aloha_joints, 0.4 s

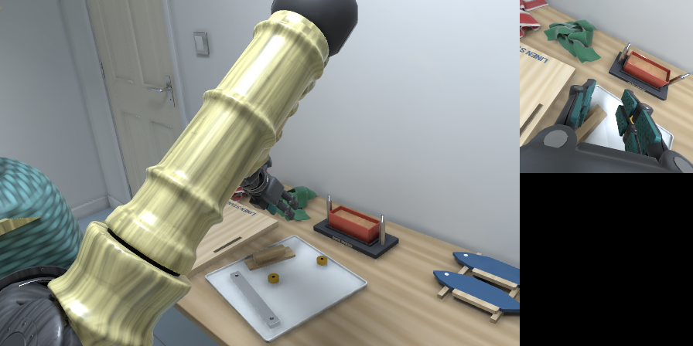R joints 129 6 41 113 62 43 114, 758 81 156, 64 8 -76, 12 -99 0, 46. Torso joints 559. Base. Camera -13 -638 730, 64 66 -41, 69 -72 -9
[2.258, 0.105, 0.722, 1.976, 1.086, 0.746, 1.998, 0.41, 0.559, 0.000, 0.000, 0.000]

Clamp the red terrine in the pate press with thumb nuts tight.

[2.228, -0.015, 0.774, 1.973, 1.238, 0.981, 2.257, 0.41, 0.559, 0.000, 0.000, 0.000]
